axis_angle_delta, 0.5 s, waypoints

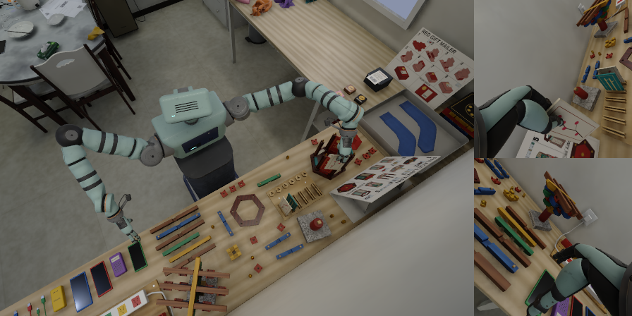R 315 -459 954, 0 0 -100, 100 0 0, 81, tips 13 -10 103, 18 89 104, 3 90 105. L 547 460 1121, 9 1 -100, -84 54 -6, 0, tips 13 -33 104, 18 -42 106, 4 -44 105. Base. Camera 737 -109 2052, -40 19 -90, 50 86 -4

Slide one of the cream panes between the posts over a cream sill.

right position: 0.0 0.0 0.0
left position: -0.7 8.1 1.4; rotation: -0.02 -0.08 1.00 20.4; thumb: 0.7 -4.1 -3.0; index: -0.5 3.0 -2.0; middle: 0.0 1.5 -0.9
base: 0.0 0.0 0.0
